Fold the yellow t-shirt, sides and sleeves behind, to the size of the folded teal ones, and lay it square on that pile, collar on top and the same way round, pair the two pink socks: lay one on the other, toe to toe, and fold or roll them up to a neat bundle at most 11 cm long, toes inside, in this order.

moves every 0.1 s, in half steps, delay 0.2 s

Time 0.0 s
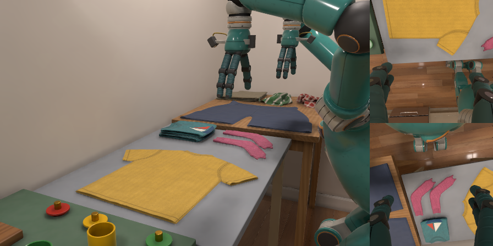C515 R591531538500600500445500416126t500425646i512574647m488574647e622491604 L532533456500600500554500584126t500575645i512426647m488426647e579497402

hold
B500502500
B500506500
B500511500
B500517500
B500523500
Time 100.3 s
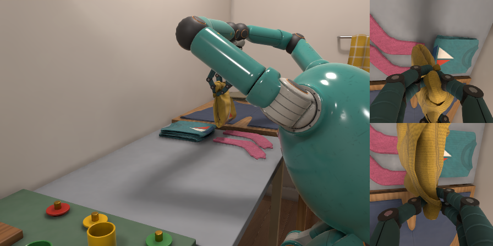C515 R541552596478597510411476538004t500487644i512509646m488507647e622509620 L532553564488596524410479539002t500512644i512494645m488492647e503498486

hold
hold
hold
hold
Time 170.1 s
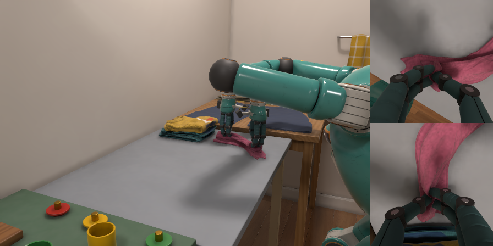C515 R542596566501600500452500412000t500493645i512505646m488506646e607534602 L565597532500600499485501599000t500509645i512497646m488497646e526526470

R497510499 L498510496
R498512496 L498510496
R498512496 L499510498
R499510498 L499510498
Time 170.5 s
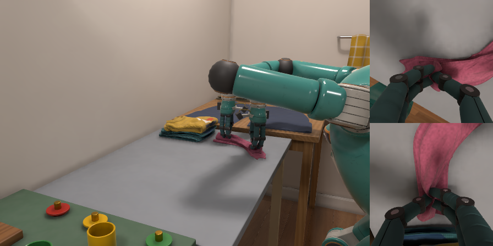C515 R541598565500600500452500412000t500493645i512505646m488506646e607535602 L565599531499600500486500599000t500509645i512497646m488497646e525527469

R499508498 L499510498
hold
hold
hold
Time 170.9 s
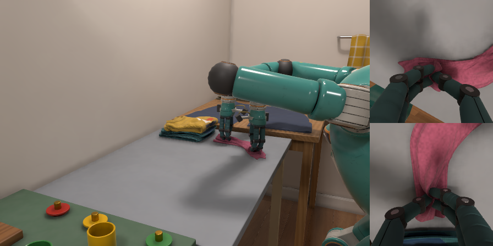C515 R541600565500600500452500412000t500493645i512505646m488506646e607536602 L564601531500600500486500599000t500509645i512497646m488497646e525529469

hold
R500502500
L499502498
hold
L500504500
hold
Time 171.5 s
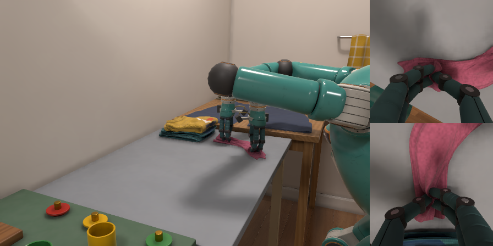C515 R541600564500600500452500412000t500493645i512505646m488506646e607536602 L564601531500600500486500599000t500509645i512497646m488497646e525529469

R500502500 L500502500
L500502500
hold
L500502500
Lt500472483
hold
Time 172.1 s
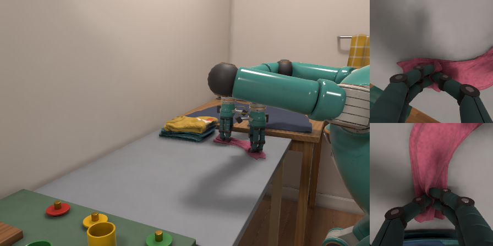C515 R541601564500600500452500412000t500493645i512505646m488506646e607536602 L564602531500600500486500599000t500509645i512497646m488497646e525529469

hold
Rt500525485i500482490m500480490 Lt500476485i500518489m500517490
Rt500508494i500497496m500495496 Lt500491494i500503496m500502496
Rt500488500i500514500m500513500 Lt500510499i500484500m500485500
Rt500481500i500520500m500519500 Lt500517501i500478501m500479501
Rt500479501i500521501m500521501 Lt500520502i500476501m500477502
Rt500487501i500513501m500513501 Lt500513502i500486501m500486501
Rt500496500i500505500m500505500 Lt500507500i500494500m500492500
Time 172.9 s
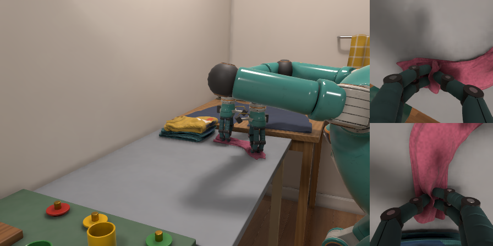C515 R541601564500600500452500412011t500485645i512514646m488514646e607536602 L564602531500600500486500599011t500515644i512487646m488487645e525529469

Ri500501500 Li500499500m500496500
Rm500499500 L499502498t500502500i500501500
R500502500 L500502496t500498500m500501500
L502502495t500492498i500505499m500506499
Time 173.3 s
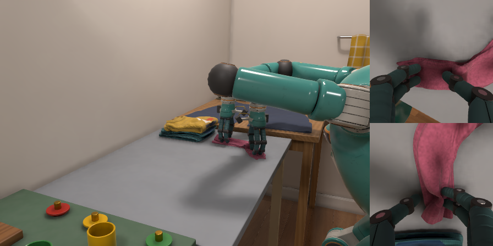C515 R541601564500600500452500412035t500473645i512525646m488526647e607536602 L564602531500600500486500599037t500528645i512474646m488474646e525529469

R500502500 L502502495t500486497i500509498m500510498
L500502496t500487496i500509498m500510498
R500502500 L500500496t500493498i500506499m500506499
L501500493t500498500m500503500
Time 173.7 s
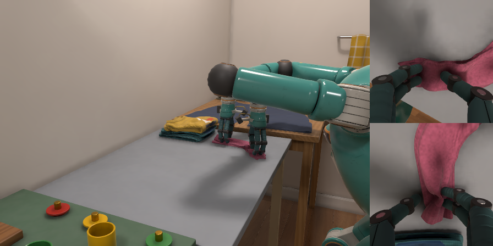C515 R541601564500600500452500412035t500473645i512525646m488525647e607537602 L565602530500600500486500599027t500521644i512478646m488478645e525529469

R500502500 L501502493t500502502i500500501m500500501
Lt500503502i500498501m500499501
Ri500500501 L500502496m500498501
R500502500 L502502495t500502501i500498501m500498501
